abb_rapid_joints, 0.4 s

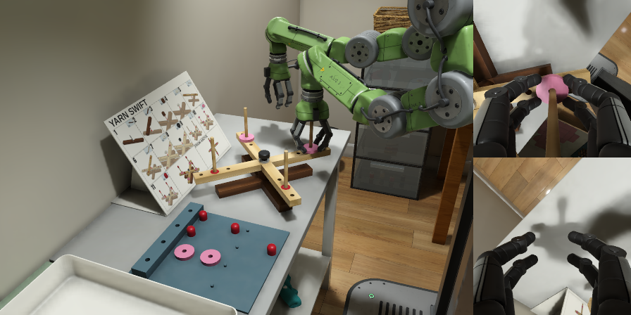R joints 16 8 53 40 44 -126 -108, 556 -333 110, 0 0 -100, -72 70 0, 45, tips 19 -30 147, 18 30 147, -18 30 146, -18 -30 146. L joints -41 -21 68 57 47 -130 116, 375 -61 97, 0 0 -100, -89 -46 0, 29, tips 19 22 147, 18 -23 147, -18 -23 147, -18 24 147. Torso joints 751. Base. Camera 143 1050 703, 34 -80 -49, -93 -36 -5
T_ROB_R: MoveAbsJ [15.9,7.8,53.2,39.7,44.3,-125.7,-107.5], vmax, fine, tool0;
T_ROB_R: g_MoveTo 44.6;
T_ROB_R: Set_thumb [18.7,-30.4,146.8];
T_ROB_R: Set_index [18.4,30.2,146.6];
T_ROB_R: Set_middle [-18.4,30.4,146.4];
T_ROB_R: Set_ring [-18.4,-30.2,146.0];
T_ROB_L: MoveAbsJ [-41.3,-21.4,67.8,57.3,47.1,-130.3,116.2], vmax, fine, tool0;
T_ROB_L: g_MoveTo 28.8;
T_ROB_L: Set_thumb [19.1,22.2,146.5];
T_ROB_L: Set_index [18.4,-22.5,146.7];
T_ROB_L: Set_middle [-18.4,-23.5,146.7];
T_ROB_L: Set_ring [-18.4,23.8,146.5];
Set_torso [751.1];
Set_base [0.0,0.0,0.0];

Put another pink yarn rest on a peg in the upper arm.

T_ROB_R: MoveAbsJ [15.9,7.7,53.4,39.8,44.4,-125.8,-107.5], vmax, fine, tool0;
T_ROB_R: g_MoveTo 44.8;
T_ROB_R: Set_index [18.4,30.3,146.7];
T_ROB_R: Set_middle [-18.4,30.3,146.5];
T_ROB_R: Set_ring [-18.4,-30.9,146.2];
T_ROB_L: MoveAbsJ [-41.2,-23.3,74.4,55.8,50.9,-136.0,120.7], vmax, fine, tool0;
T_ROB_L: g_MoveTo 46.6;
T_ROB_L: Set_thumb [19.1,31.6,146.6];
T_ROB_L: Set_index [18.4,-32.2,146.7];
T_ROB_L: Set_middle [-18.4,-32.5,146.8];
T_ROB_L: Set_ring [-18.4,32.9,146.5];
Set_base [0.1,0.0,0.0];
